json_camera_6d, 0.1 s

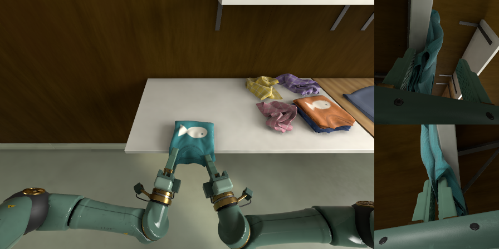R 70 120 507, -26 -71 65, 1 67 74, 7. L -42 108 520, 27 -81 52, 1 -54 -84, 58. Base. Head 0 48. Camera 1232, 0 -67 -74
{"right": {"position": [0.070, 0.120, 0.507], "rotation": [0.965, -0.199, 0.171, 0.007, 0.672, 0.741], "gripper": 0.007}, "left": {"position": [-0.042, 0.108, 0.520], "rotation": [-0.964, -0.230, 0.133, 0.012, -0.538, -0.843], "gripper": 0.058}, "base": [0.000, 0.000, 0.000], "head": [0.002, 0.836]}

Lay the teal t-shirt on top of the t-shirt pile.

{"right": {"position": [0.070, 0.120, 0.507], "rotation": [0.965, -0.199, 0.171, 0.007, 0.672, 0.741], "gripper": 0.008}, "left": {"position": [-0.043, 0.106, 0.517], "rotation": [-0.964, -0.227, 0.137, 0.012, -0.553, -0.833], "gripper": 0.054}, "base": [0.000, 0.000, 0.000], "head": [0.001, 0.836]}
